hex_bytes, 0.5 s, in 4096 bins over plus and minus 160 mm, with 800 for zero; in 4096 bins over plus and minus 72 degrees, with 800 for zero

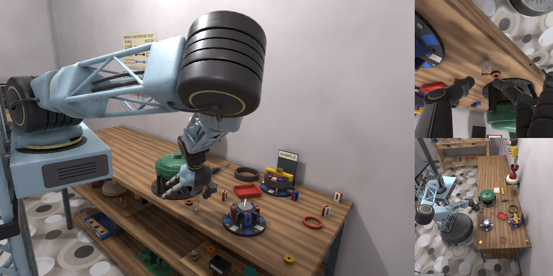R -24 499 885, 4 89 45, -100 0 9, 39, tips 0 -32 176, 30 125 157, 0 30 178, -30 123 159. Base. Camera 583, 1 29 96, 100 -3 0

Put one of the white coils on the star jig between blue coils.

80382B82B7DA7EC7AEBF4800800800800800800800800800800800800800800800
